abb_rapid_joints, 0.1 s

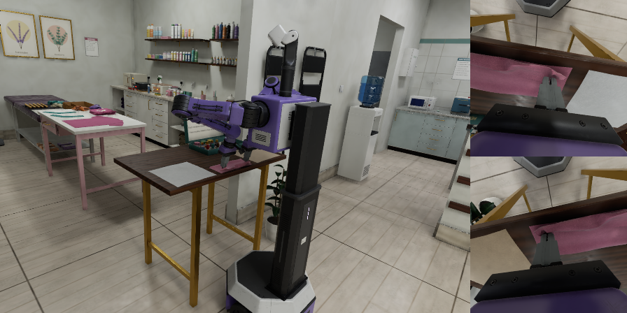R joints 114 14 47 135 -96 -64 144, 311 -62 34, 24 0 -97, 4 100 0, 2. L joints 98 42 53 141 -103 -82 129, 318 122 34, 24 0 -97, 3 100 0, 2. Torso joints 772. Base. Camera -735 1213 579, 63 -71 -31, -73 -68 7
T_ROB_R: MoveAbsJ [114.2,13.8,46.5,135.1,-96.5,-64.1,144.4], vmax, fine, tool0;
T_ROB_R: g_MoveTo 1.5;
T_ROB_L: MoveAbsJ [97.8,42.4,53.4,141.1,-102.8,-82.2,128.9], vmax, fine, tool0;
T_ROB_L: g_MoveTo 2.4;
Set_torso [771.8];
Set_base [0.0,0.0,0.0];

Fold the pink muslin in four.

T_ROB_R: MoveAbsJ [114.8,14.2,46.8,135.1,-95.6,-64.0,143.5], vmax, fine, tool0;
T_ROB_R: g_MoveTo 0.0;
T_ROB_L: MoveAbsJ [98.4,42.8,53.8,141.0,-101.7,-81.9,127.9], vmax, fine, tool0;
T_ROB_L: g_MoveTo 5.3;
Set_base [0.2,0.0,0.0];
